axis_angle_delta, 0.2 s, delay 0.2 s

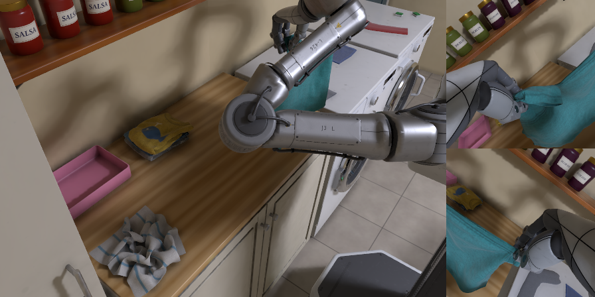R 501 -147 416, 4 9 -99, 99 11 5, 0, tips 19 51 131, 25 62 136, 7 58 135, -11 54 132. L 502 126 438, 8 -11 -99, -96 24 -10, 0, tips 19 -52 131, 22 -64 136, 6 -58 134, -11 -55 131. Base. Camera 47 970 915, 47 -58 -67, -78 -63 0

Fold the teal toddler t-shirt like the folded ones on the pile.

right position: -0.3 0.0 -1.2; rotation: -0.10 0.89 -0.43 0.9; thumb: 0.3 2.7 -1.6; index: -0.4 -2.3 -1.1; middle: -0.1 -1.1 -0.6; ring: 0.0 0.0 0.0
left position: -0.3 0.0 -1.0; rotation: 0.33 0.94 -0.10 0.9; gripper: 0.0; thumb: 0.3 -2.7 -1.6; index: -0.1 2.5 -1.1; middle: 0.0 0.9 -0.5; ring: 0.0 0.0 0.0
base: 0.0 0.0 0.0
